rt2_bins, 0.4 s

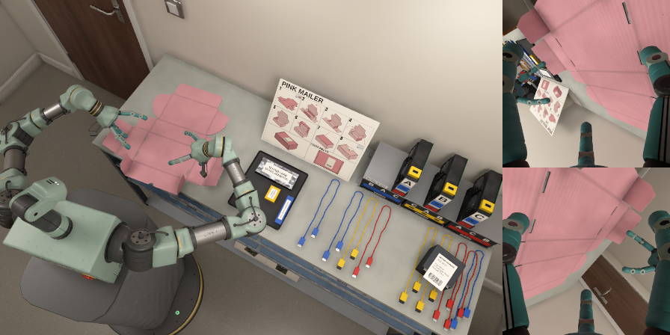R 484 -155 132, 4 70 -71, 5 71 70, 142, tips 0 -77 148, 71 41 147, -71 41 147. L 501 96 133, -5 -70 -71, 4 71 -70, 142, tips 0 74 149, 71 -41 147, -71 -41 147. Base. Camera -84 -607 1492, 39 13 -91, 30 -95 0

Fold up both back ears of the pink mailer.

0 160 104 139 128 128 128 0 128 128 128 128 128 128 128 128 128 162 149 139 128 128 128 1 128 129 128 128 128 128 128 128 128 128 128 128
